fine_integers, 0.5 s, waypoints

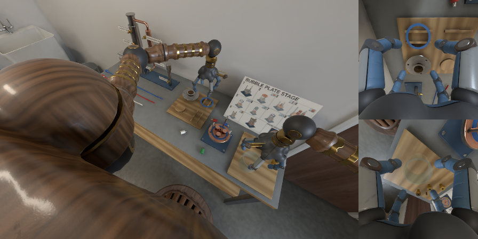R 510 -131 959, 0 -1 -100, 100 -10 0, 118, tips 0 -69 179, 68 0 179, 0 68 179, -68 0 179. L 775 334 966, -1 -1 -100, -65 -76 1, 118, tips 0 69 179, 68 0 179, 0 -69 179, -68 0 179. Camera 95 44 1610, 45 35 -82, 61 -79 0
51026,-13132,95869,23232,21106,-80,11759,0,-6907,17891,6822,18,17872,8,6812,17901,-6840,-17,17921,77549,33445,96596,29367,-10890,-60,11767,0,6861,17879,6792,-17,17881,38,-6867,17881,-6831,-17,17875

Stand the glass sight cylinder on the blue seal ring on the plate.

50975,-13123,95899,23218,21119,-56,11824,0,-6881,17889,6876,17,17886,8,6872,17902,-6930,-17,17921,77652,33327,94796,29502,-10818,-32,11800,0,6839,17881,6765,-31,17886,38,-6900,17884,-6842,31,17873
